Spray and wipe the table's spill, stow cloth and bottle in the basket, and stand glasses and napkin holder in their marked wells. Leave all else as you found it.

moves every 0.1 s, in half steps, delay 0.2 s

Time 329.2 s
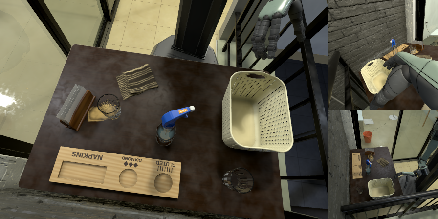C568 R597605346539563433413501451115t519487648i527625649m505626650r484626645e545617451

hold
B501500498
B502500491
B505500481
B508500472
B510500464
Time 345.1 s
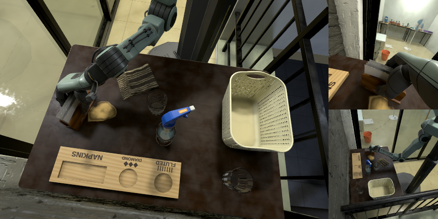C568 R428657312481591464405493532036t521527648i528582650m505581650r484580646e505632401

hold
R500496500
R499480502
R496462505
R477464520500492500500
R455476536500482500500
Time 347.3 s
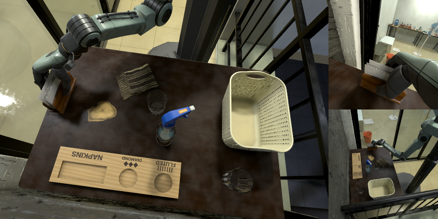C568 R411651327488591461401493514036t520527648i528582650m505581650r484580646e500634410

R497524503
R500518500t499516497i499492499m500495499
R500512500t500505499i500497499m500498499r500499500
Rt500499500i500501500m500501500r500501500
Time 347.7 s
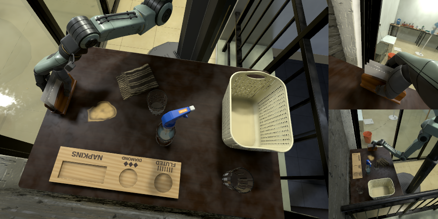C568 R410656327490591460401494511036t520527648i528582650m505581650r484580646e501634412

hold
Ri500501500m500501500r500502500
Rt500499500i500501500m500501500
Rt500497500i500503500m500504500r500503500
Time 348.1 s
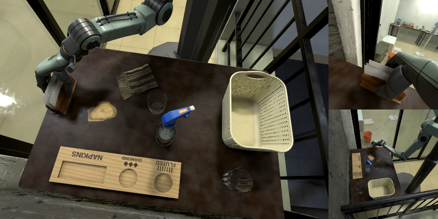C568 R410657327490591460401494511039t520524649i527583650m505582650r483581646e501634412

Rt500493500i500508500m500509500r500508500
Rt500491500i500511500m500512500r500513500
Ri500510500m500511500r500513500
Rt500497500
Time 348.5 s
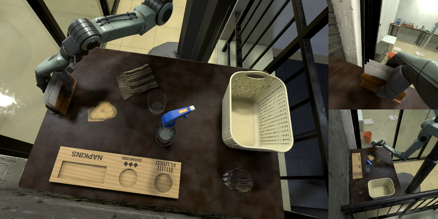C568 R410657327490591460401494511049t520520649i527588650m505588650r483587646e501634412

hold
hold
hold
hold
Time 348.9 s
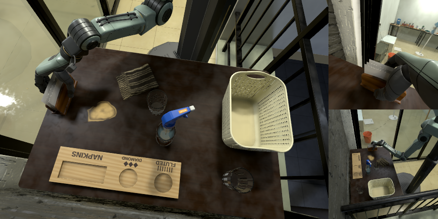C568 R410657327490591460401494511062t520515649i527596650m505597650r483597646e501634412

hold
R503476509
R504454520
R506442527
R508438528500498500500t500499500i500501500
R509432526499490497500t500496500i500504500m500504500r500504500
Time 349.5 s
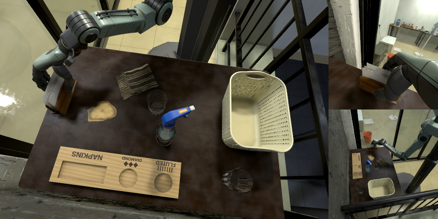C568 R411649331490591460401494511062t520515649i527596650m505597650r483597646e501635412

R509426524497480495500
R515422513497472495500
R523424499496466492500
R532434485496464492500
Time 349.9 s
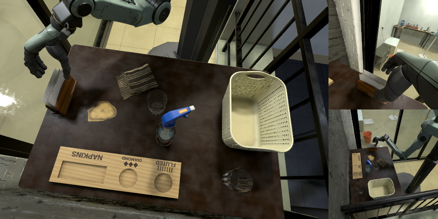C568 R414633336497590457400496498069t520512649i528600650m505601650r483601646e497634412

R539444475496464492500
R546452466494464492500
R551458464494464492500
R554466460495464490500
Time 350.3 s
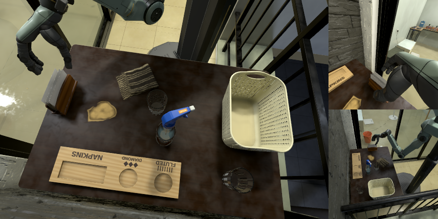C568 R423620330514589456404501471070t520512649i528600650m505601650r483601646e490631408

R557468457495464490500
R560472456494464492500
R562474455494464492500
R564478455494464492500
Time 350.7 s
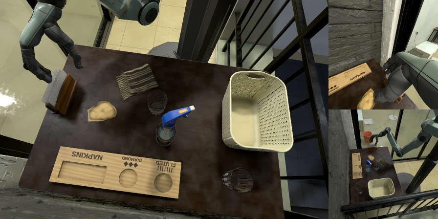C568 R435613323529586458414504450070t520512649i528600650m505601650r483601646e487628405

R567480454494464492500
R569482453495464490500
R570482451495464490500
R572484451494464492500
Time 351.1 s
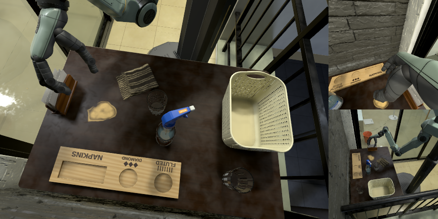C568 R450608313544583465431506428070t520512649i528600650m505601650r483601646e484625399

R574486452494464492500
R574488450494464492500
R574490450492466491500
R574492450492466491500
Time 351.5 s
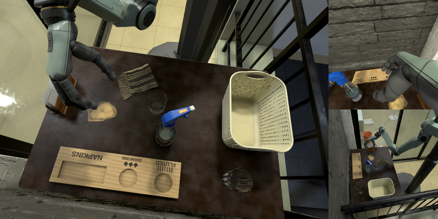C568 R466605303557579476454507411070t520512649i528600650m505601650r483601646e484622392

R574492450494466492500
R569494453494466492500
R562498457494466492500
R549500465494466492500
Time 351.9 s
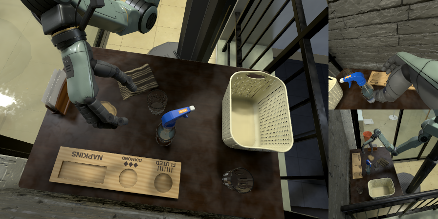C568 R485602292567574491483504402070t520512649i528600650m505601650r483601646e486617382

R536500473494468492500
R520500483496476492500
R509500492497484495500
R501500498499492497500
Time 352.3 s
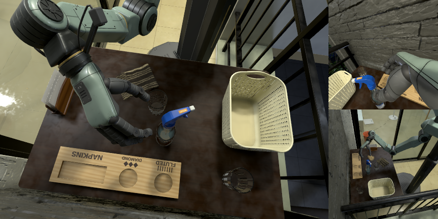C568 R493602287571570506507501400070t520512649i528600650m505601650r483601646e485611375

hold
hold
hold
R514514502
R529528503
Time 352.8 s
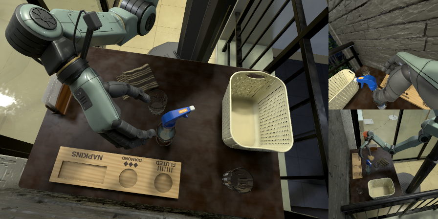C568 R493602286572569508511500401070t520512649i528600650m505601650r483601646e484610374

R537536503499500502500
R541538504499502502500t500503500i500498500m500498500r500498500
R538538506t500507500i500494500m500495500r500495500
R534534504t500510500i500491500m500491500r500491500
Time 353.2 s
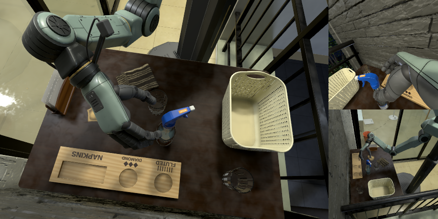C568 R500608287571570507510500401070t520512649i528600650m505601650r483601646e490616378

R530528503t499511500i500489500m500489500r500490500
R522522503t499510500i500489500m500489500r500489500
R512512502t500509500i500489500m500489500r500489500
Rt500509500i500489500m500489500r500489500
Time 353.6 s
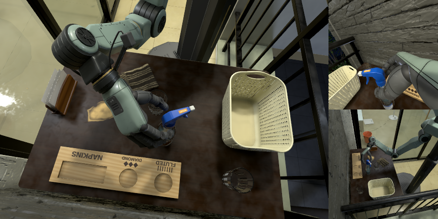C568 R507616288571570507510500400049t520522649i527590650m505591650r483591646e495620381

Rt500510500i500496500m500494500r500494500
Rt500503500i500495500m500494500r500494500
Rt500501499i500498499m500498499r500494500
Rt501507497i499493498m500496498
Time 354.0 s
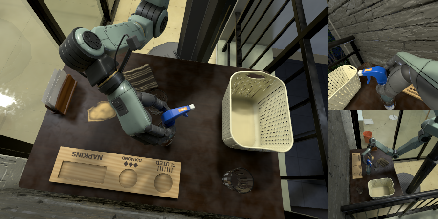C568 R508616288571570507510500400030t519531649i528580650m505581651r483580646e495620382

Rt501516496i499492498m500496498
Rt502518495i500491498m500495498
Ri500491498
Rt502516496i500490497m501493498r500499500
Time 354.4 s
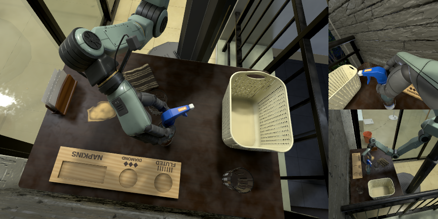C568 R508616288571570507510500400028t519532648i527578650m505579650r483574646e495620382

hold
hold
R499496502500508500500
R499492502500520500500
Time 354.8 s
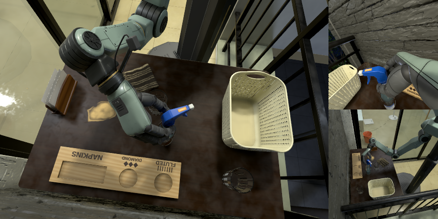C568 R508617288571570507510500400027t520532648i528578650m505579650r483574646e495620382

R501488504500528500500
R501488504500534500500
R501492504500536500500
R501494504500538500500
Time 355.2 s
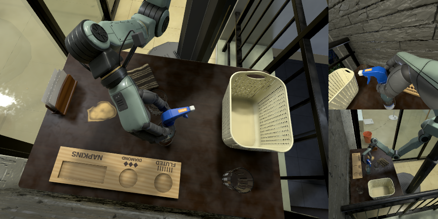C568 R508615288571570495493500400027t519532648i528578650m506579650r483573646e499625387

R501498504500538500500
R503498505498536499500
R503498505498536499500
R503500505500536500500
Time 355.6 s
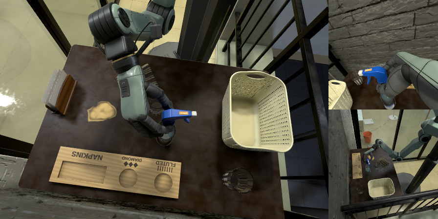C568 R508614288567570475465500406027t519532648i528578650m506579650r483573646e505630396

R501500503500536500500
R503500503500538500500
R505500504500538500500
R503498503500536500500
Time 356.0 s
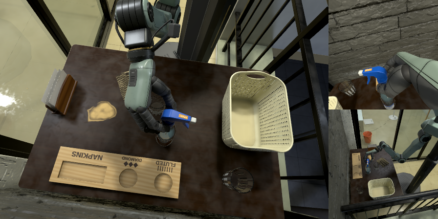C568 R508614288557570457440500420027t519532648i528578650m506579650r483573646e512633402

R503498503500536500500
R503500503500536500500
R505500504500538500500
R506498502500538500500
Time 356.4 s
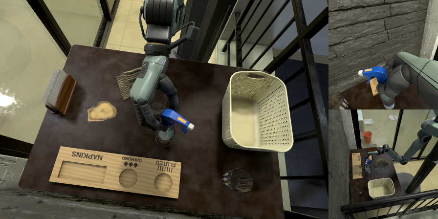C568 R508614288543569442420500440027t519532648i528578650m506579650r483573646e517635405

R506500502502536501500
R504500499502536501500
R504502499500536500500
R504504501500536500500
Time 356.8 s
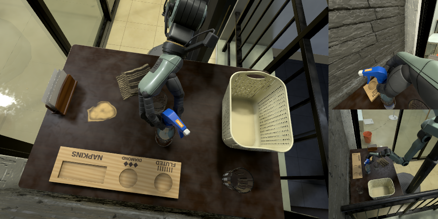C568 R508614288527570434407500462027t519532648i528578650m506579650r483573646e521635405

R504506501502536501500
R504508499502534501500
R504508499500526500500
R503506499500518500500t501512497i500493498m500495498
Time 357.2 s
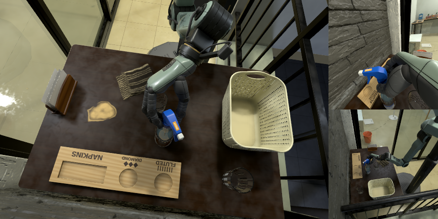C568 R508615288508570429401500490027t519532648i528578650m506579650r483573646e526633401

Rt500504499i500497499m500498499
R499502502500502500500t500499500i500501500m500501500
Rr500501500
R500500500t500499500i500501500m500501500r500502500
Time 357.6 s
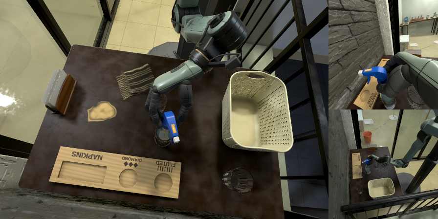C568 R508617288497570428400500504029t519531648i528579650m505580650r483573646e529632398

Ri500501500m500501500
Rt500497500i500503500m500503500r500504500
Rt500493500i500508500m500508500r500508500
Rt500490500i499511500m500510500r500514500
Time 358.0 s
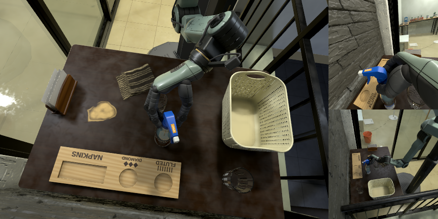C568 R508617288497570428400500504032t519530648i528581650m505582650r483575646e529632398

Rt500489500i499511500m500511499r500516500
Rt500489500i500511500m500510499r500516500
Rt500493500i500507500m500507500
hold
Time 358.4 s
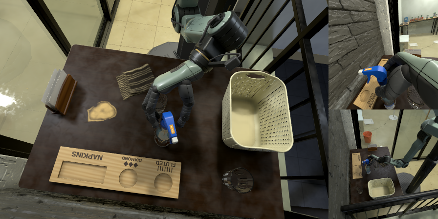C568 R508617288497570428400500504054t519519648i527593650m505593650r483591646e529632398

hold
hold
hold
R501484517
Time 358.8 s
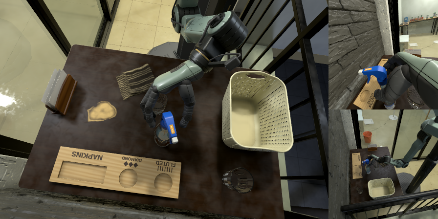C568 R508617288497570428400500504065t519514648i527598650m505598650r483598646e529632398

R501466536
R501458544
R501460542t500499501i500501500m500501500r500501500
R500474527501492498500t500496501i500504500m500504500r500505500
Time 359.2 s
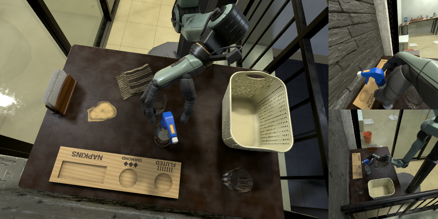C568 R508612293497569428400500504065t519514648i527598650m505598650r483598646e529632399

R495490509499482497500t500493500i500508500m500508500r500508500
R487498500495474494500t500490500i500510500m500510500r500510500
R484500497494470492500t500489500i500511500m500511500r500511500
R482500497494468492500t500490500i500509500m500509500r500509500
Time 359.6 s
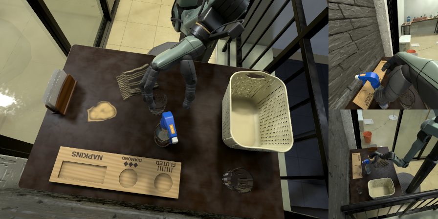C568 R508607297505569428400502495075t519509649i527604650m505604650r483604646e526634402

R480502496494466492500
R480502496494466492500
R481500494494466492500
R479500493495466490500
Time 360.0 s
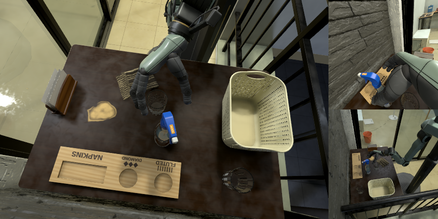C568 R505607296527565429405507470097t519498649i527614650m505614650r483615646e520635407

R479502493493466489500
R480502492492466491500
R478502491494466492500
R478502489494466492500
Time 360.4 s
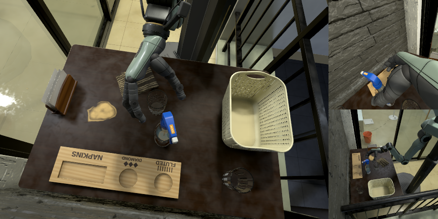C568 R502607295550559437417512446098t519497649i527614650m505614650r483615646e513635408

R479502487492466491500
R479504485492468491500
R479504485494468492500
R480504483494466492500
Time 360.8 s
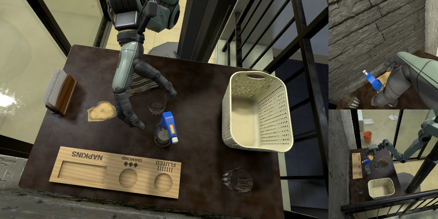C568 R498608294567553448433513427098t519497649i527614650m505614650r483615646e508634405

R481504481494466492500
R481504479494466492500
R484506478494466492500
R482508476494468494500
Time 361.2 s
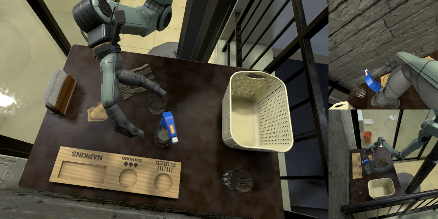C568 R494608290583546468458513410098t519497649i527614650m505614650r483615646e496628397

R486510472494468494500
R489512469493468496500
R491512470493468496500
R493512470493470496500
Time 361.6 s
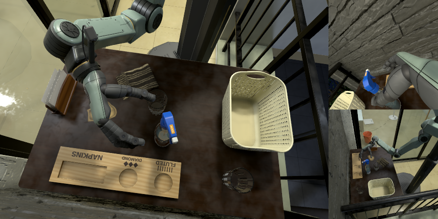C568 R491610285591540488484509402098t519497649i527614650m505614650r483615646e487620386

R496514474494472498500
R498512479494474498500
R499508483495476496500
R500506487497476497500
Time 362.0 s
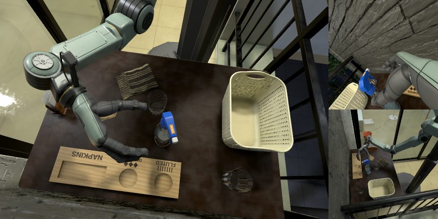C568 R490613280593537508508504400098t519497649i527614650m505614650r483615646e480608374

R500504492496480499500
R501502496498484499500
hold
R500500500500498500500
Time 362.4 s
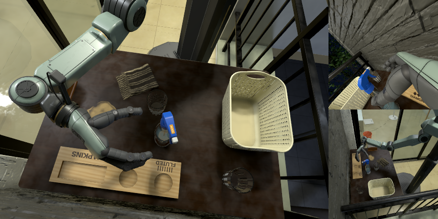C568 R490614278591534523524500403098t519497649i527614650m505614650r483615646e476595365

hold
hold
R521508507500502500500
R542516513t500502500i500498500m500499500r500499500
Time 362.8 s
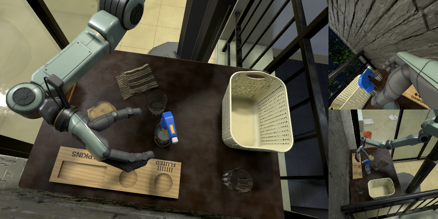C568 R490614278591534525527500404098t519497649i527614650m505614650r483615646e475594364

R555520517500502500500t500505500i500495500m500495500r500496500
R558520516i500495500
R548518513t500505500i500495500m500495500r500496500
R535514509t500504500i500495500m500495500r500496500
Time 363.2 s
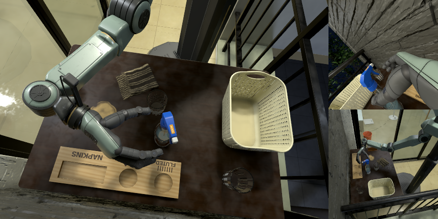C568 R500617281591535524526500403092t519501649i527611650m505612650r483613646e483606370

R519508506500500500500t500504500i500495500m500495500r500496500
Rt500504500i500495500m500495500r500496500
Rt500504500i500501500m500495500r500496500
Rt500504500i500502500m500495500r500496500
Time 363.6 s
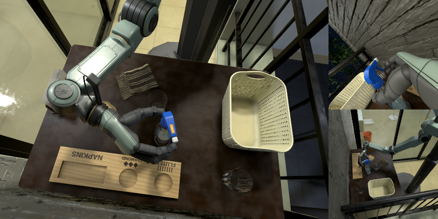C568 R506620282591535524525500403082t519505649i527606650m505606650r483608646e487610372

Rt500504500i500502500m500495500r500496500
Rt500504500m500495500r500495500
Rt500504500m500495500r500495500
Rt500504500m500495500r500495500
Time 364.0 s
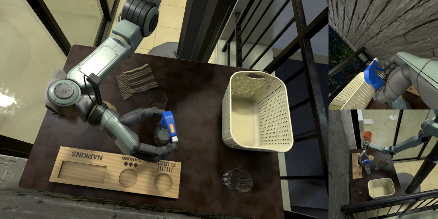C568 R506620283591535524525500403074t519510649i527607650m505600650r483603646e487610372

Rt500504500m500495500r500495500
Rt500504500m500495500r500495500
Rt500504500m500495500r500495500
Rt500504500m500495500r500495500
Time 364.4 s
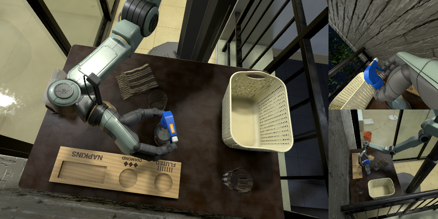C568 R506620283591535524525500403067t519514649i527607650m505593650r484597646e487610372

Rt500499500m500495500r500494500
Rt500498500m500495500r500494500
Rm500495500r500494500
Rm500495500r500494500
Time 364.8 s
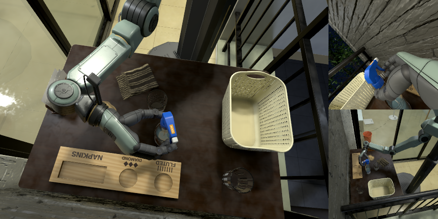C568 R506620283591535524525500403062t519516649i527607650m505587650r484590646e487610372

Rm500495500r500494500
Rm500495500r500494500
Rm500495500r500494500
Rm500494500r500494500
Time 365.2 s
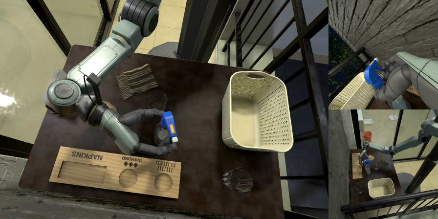C568 R506620283591535524525500403061t519514649i527607650m505582650r484583646e487610372

Rm500494500r500494500
Rm500494500r500494500
Rm500494500r500494500
Rm500494500r500494500
